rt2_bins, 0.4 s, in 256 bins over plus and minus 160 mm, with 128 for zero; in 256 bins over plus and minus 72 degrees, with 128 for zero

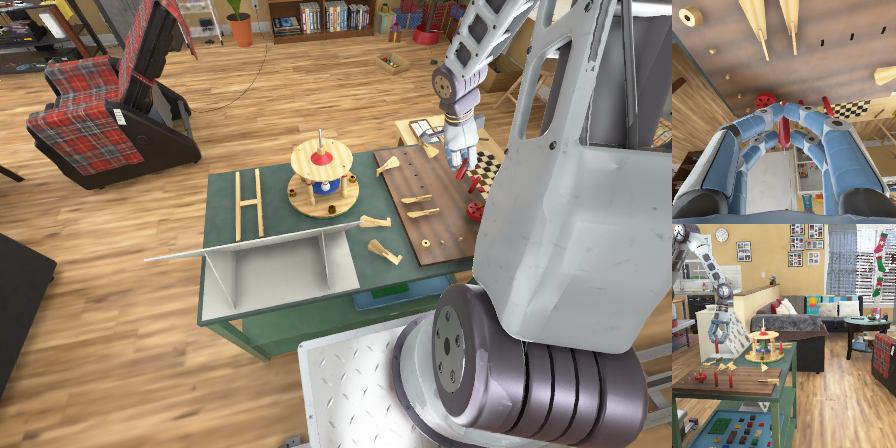R 687 -275 204, -6 -37 -93, 98 -19 1, 0, tips 18 -6 146, 18 7 146, -18 13 146, -18 -13 146. Base. Camera 230 174 704, 55 -13 -82, -22 -98 0

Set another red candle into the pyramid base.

0 130 206 148 128 128 136 255 128 128 128 128 128 128 128 128 128 128 128 128 128 128 128
